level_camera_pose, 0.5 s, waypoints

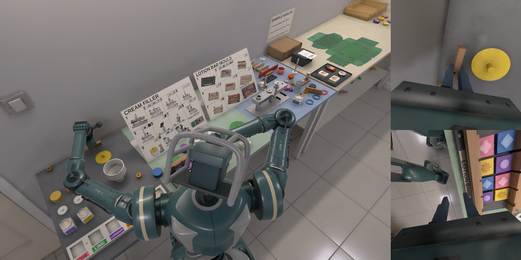R 41 947 611, -1 100 0, -62 -1 79, 35. L -618 1006 831, -18 96 23, 61 29 -74, 12. Base. Camera 1056, -3 73 68, 100 5 0
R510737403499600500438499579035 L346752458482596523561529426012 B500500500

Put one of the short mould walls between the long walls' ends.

R519724419500600501438499579035 L359737450485596523550527418000
